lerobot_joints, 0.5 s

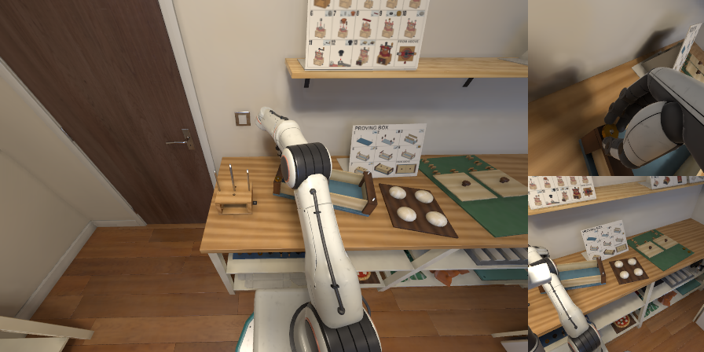R joints -12 47 59 -62 81 67, 816 37 1008, 1 1 -100, 43 -90 0, 18, tips 20 46 176, 34 86 178, 8 85 178, -15 60 80, -31 59 72. Torso joints 544. Base. Head 0 44. Camera 25 158 1615, 72 0 -70, 0 -100 0
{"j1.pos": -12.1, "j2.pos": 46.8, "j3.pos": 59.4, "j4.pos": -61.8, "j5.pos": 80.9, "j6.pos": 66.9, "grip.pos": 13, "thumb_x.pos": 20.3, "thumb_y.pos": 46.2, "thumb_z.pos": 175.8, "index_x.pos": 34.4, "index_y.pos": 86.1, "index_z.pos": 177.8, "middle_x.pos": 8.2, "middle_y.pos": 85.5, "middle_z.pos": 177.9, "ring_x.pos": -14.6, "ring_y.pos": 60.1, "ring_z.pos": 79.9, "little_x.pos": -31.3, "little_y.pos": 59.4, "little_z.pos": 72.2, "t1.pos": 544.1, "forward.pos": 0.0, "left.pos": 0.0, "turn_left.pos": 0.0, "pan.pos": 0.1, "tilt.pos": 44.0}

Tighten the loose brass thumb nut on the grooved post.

{"j1.pos": -13.0, "j2.pos": 55.0, "j3.pos": 44.8, "j4.pos": -67.8, "j5.pos": 99.1, "j6.pos": 66.1, "grip.pos": 17, "thumb_x.pos": 20.1, "thumb_y.pos": 44.1, "thumb_z.pos": 176.2, "index_x.pos": 34.2, "index_y.pos": 89.2, "index_z.pos": 177.8, "middle_x.pos": 8.2, "middle_y.pos": 88.6, "middle_z.pos": 178.1, "ring_x.pos": -14.5, "ring_y.pos": 59.3, "ring_z.pos": 79.8, "little_x.pos": -30.6, "little_y.pos": 59.0, "little_z.pos": 72.0, "t1.pos": 544.3, "forward.pos": -0.1, "left.pos": 0.0, "turn_left.pos": 0.0, "pan.pos": 0.1, "tilt.pos": 44.0}
